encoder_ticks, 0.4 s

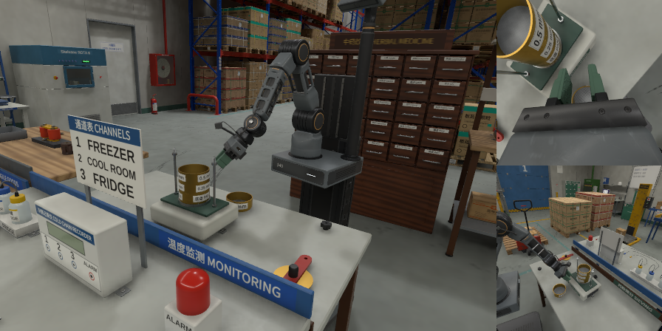R joints -2 21 128 -106 24 -47, 520 -61 192, 58 -37 -72, -54 -84 0, 30. Torso joints 513. Base. Camera 1232 817 546, -67 -68 -31, -72 69 3
2030,2285,3502,844,2319,1516,30,513,0,0,2048

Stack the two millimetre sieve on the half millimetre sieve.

2017,2353,3632,558,2410,1866,30,513,0,0,2048
